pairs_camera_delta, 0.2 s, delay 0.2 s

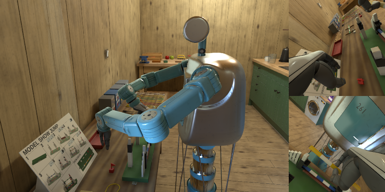R 11 163 1216, 1 95 30, 99 4 -16, 1, tips 18 34 106, 19 56 108, 6 44 63. L -194 246 1104, 1 95 30, 41 27 -87, 33, tips 16 -23 125, 21 -70 126, 4 -70 126. Base. Camera 725, -1 -95 -30

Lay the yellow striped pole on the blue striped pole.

R: position x=+5 y=+71 z=+8 rotation rx=+0.0 ry=-0.4 rz=-0.2 grip=-1 thumb thumb_x=+1 thumb_y=+7 thumb_z=-3 index index_x=+1 index_y=-7 index_z=-4 middle middle_x=+0 middle_y=+0 middle_z=+0 | L: position x=+0 y=+0 z=+0 grip=-1 thumb thumb_x=+0 thumb_y=+0 thumb_z=+0 index index_x=+0 index_y=+0 index_z=+0 middle middle_x=+0 middle_y=+0 middle_z=+0
